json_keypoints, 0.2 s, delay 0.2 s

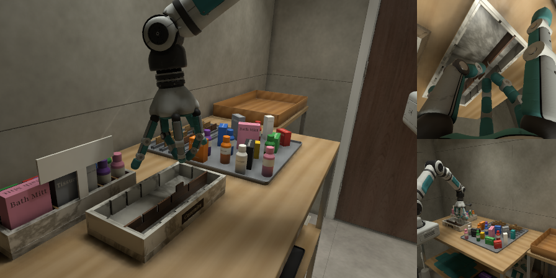R 631 163 111, -18 2 -98, -88 44 17, 16, tips 0 -16 146, 97 -32 142, 9 13 147, -9 13 146, -97 -32 142. Base. Camera 376 707 354, 32 -89 -32, -94 -35 5
{"arm": {"points": [652.3, 160.8, 228.7, 646.8, 155.1, 107.7, 615.3, 170.7, 113.6], "thumb": [0.0, -15.7, 146.3], "index": [96.7, -31.7, 142.1], "middle": [9.1, 12.7, 146.6], "ring": [-9.3, 13.2, 146.4], "little": [-96.7, -31.7, 142.1]}, "base": [0.0, 0.0, 0.000]}

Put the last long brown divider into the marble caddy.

{"arm": {"points": [676.8, 70.0, 227.9, 668.0, 55.1, 107.8, 653.0, 87.4, 110.2], "thumb": [0.0, -15.3, 146.4], "index": [100.4, -32.2, 139.2], "middle": [9.2, 12.8, 146.5], "ring": [-9.4, 13.2, 146.4], "little": [-100.4, -32.2, 139.2]}}
